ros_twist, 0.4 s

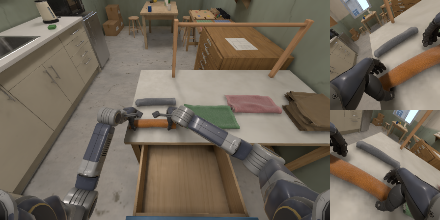R 545 -21 833, 4 16 -99, 100 1 4, 69, tips 15 5 124, 21 89 125, 4 89 126, -13 89 122, -27 90 109. L 544 163 834, 4 -16 -99, -100 -1 -4, 69, tips 15 -5 124, 21 -88 125, 4 -88 125, -13 -89 121, -28 -91 108. Base. Head 0 48. Camera 112 0 1415, 67 0 -74, 0 -100 0

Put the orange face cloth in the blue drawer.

right_twist: {linear: {x: 0.000, y: 0.000, z: -0.031}, angular: {x: 0.00, y: 0.00, z: 0.00}}
right_gripper: {position: 0.069}
right_thumb: {thumb_x: 0.000, thumb_y: 0.000, thumb_z: 0.000}
right_index: {index_x: 0.000, index_y: 0.000, index_z: 0.000}
right_middle: {middle_x: 0.000, middle_y: 0.000, middle_z: 0.000}
right_ring: {ring_x: 0.000, ring_y: 0.000, ring_z: 0.000}
right_little: {little_x: 0.000, little_y: 0.000, little_z: 0.000}
left_twist: {linear: {x: 0.000, y: 0.001, z: -0.031}, angular: {x: 0.00, y: 0.00, z: 0.00}}
left_gripper: {position: 0.068}
left_thumb: {thumb_x: 0.000, thumb_y: 0.000, thumb_z: 0.000}
left_index: {index_x: 0.000, index_y: 0.000, index_z: 0.000}
left_middle: {middle_x: 0.000, middle_y: 0.000, middle_z: 0.000}
left_ring: {ring_x: 0.000, ring_y: 0.000, ring_z: 0.000}
left_little: {little_x: 0.000, little_y: 0.000, little_z: 0.000}
cmd_vel: {linear: {x: 0.000, y: 0.000}, angular: {z: 0.000}}
head: {pan: 0.00, tilt: 0.00}
